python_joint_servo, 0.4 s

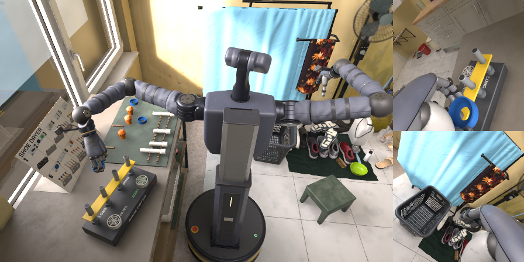R joints 36 117 -33 119 102 -50 16, 411 -459 262, 0 0 -100, 100 0 0, 96, tips 15 -12 123, 21 106 124, 4 106 125, -13 107 122, -28 104 102. L joints 94 66 76 98 -123 -76 52, -197 587 224, -1 -1 -100, 82 57 -1, 48, tips 15 -16 124, 24 -79 125, 6 -79 125, -10 -43 56, -22 -42 51. Torso joints 650. Base. Camera -861 75 1113, 71 9 -70, 11 -99 -1
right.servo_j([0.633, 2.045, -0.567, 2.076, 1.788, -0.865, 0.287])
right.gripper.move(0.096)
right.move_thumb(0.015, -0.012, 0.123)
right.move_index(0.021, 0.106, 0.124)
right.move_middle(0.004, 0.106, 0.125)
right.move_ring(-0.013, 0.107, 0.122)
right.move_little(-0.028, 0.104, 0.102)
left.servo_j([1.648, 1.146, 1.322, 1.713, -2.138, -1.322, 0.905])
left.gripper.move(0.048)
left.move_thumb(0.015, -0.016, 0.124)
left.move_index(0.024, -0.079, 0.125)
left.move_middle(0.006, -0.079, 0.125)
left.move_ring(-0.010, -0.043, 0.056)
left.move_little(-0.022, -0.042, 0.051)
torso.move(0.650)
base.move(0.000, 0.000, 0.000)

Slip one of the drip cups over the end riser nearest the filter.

left.servo_j([1.680, 1.424, 1.219, 1.556, -1.995, -1.311, 0.700])
left.gripper.move(0.033)
left.move_thumb(0.016, -0.037, 0.120)
left.move_index(0.023, -0.070, 0.124)
left.move_middle(0.006, -0.067, 0.123)
left.move_ring(-0.010, -0.044, 0.056)
left.move_little(-0.021, -0.041, 0.051)
